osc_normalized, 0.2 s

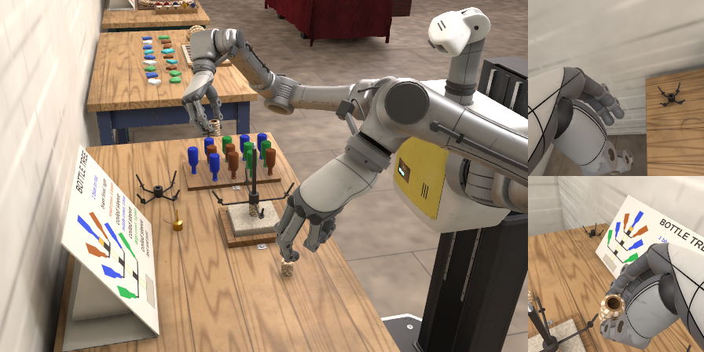R 575 -269 1040, -30 34 -89, 75 66 0, 23, tips 15 29 134, 25 68 135, 7 68 135, -11 46 60. L 529 383 1127, 7 -16 -98, -91 -43 0, 43, tips 14 -21 134, 26 -80 136, 7 -80 135, -11 -44 71. Base. Camera 738 971 1577, -21 -85 -48, -97 23 1

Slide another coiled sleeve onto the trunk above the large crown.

[-0.222, 0.142, 0.104, 0.002, 0.013, 0.187, 0.85, 0.000, 0.006, -0.006, 0.000, 0.000, 0.000, 0.000, 0.000, 0.000, 0.000, 0.000, 0.000, 0.000, 0.000, 0.000, 0.000, 0.000, 0.000, 0.17, 0.000, 0.000, 0.000, 0.000, 0.000, 0.000, 0.000, 0.000, 0.000, 0.000, 0.000, 0.000, 0.000, 0.000, 0.000]
